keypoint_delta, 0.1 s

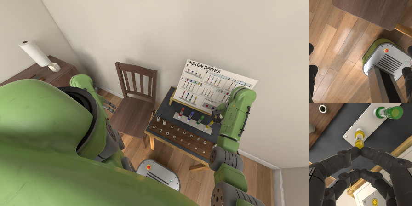R 406 672 315, -1 100 0, -29 0 96, 0, tips 19 -7 146, 18 7 147, -18 6 146, -18 -6 146. L -338 640 366, 0 100 0, 100 0 4, 126, tips 18 74 147, 18 -74 147, -18 -74 147, -18 74 147. Base. Camera 824, 0 84 55, 100 0 0

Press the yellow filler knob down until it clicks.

R498490500509500479497500520t500475505i500524504m500527505r500474505 L500500501 B500500500
